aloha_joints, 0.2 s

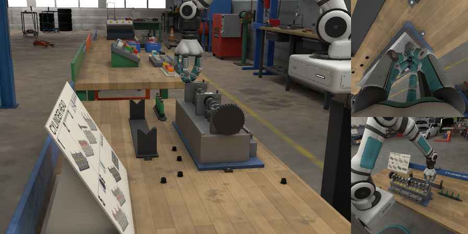R joints 27 26 109 0 45 161, 511 -228 192, 0 0 -100, -99 15 0, 14, tips 0 -14 147, 13 -14 148, 15 1 145, 4 15 144, -13 1 145. Torso joints 733. Base. Camera 825 1316 466, -16 -95 -26, -99 17 1
[0.471, 0.452, 1.900, 0.006, 0.788, 2.817, 0.09, 0.000, -0.014, 0.147, 0.013, -0.014, 0.148, 0.015, 0.001, 0.145, 0.004, 0.015, 0.144, -0.013, 0.001, 0.145, 0.733, 0.000, 0.000, 0.000]

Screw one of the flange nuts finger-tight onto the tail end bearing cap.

[0.472, 0.449, 1.898, 0.002, 0.793, 2.815, 0.12, 0.000, -0.017, 0.146, 0.016, -0.014, 0.147, 0.017, 0.008, 0.145, -0.002, 0.019, 0.145, -0.017, -0.001, 0.144, 0.733, 0.000, 0.000, 0.000]
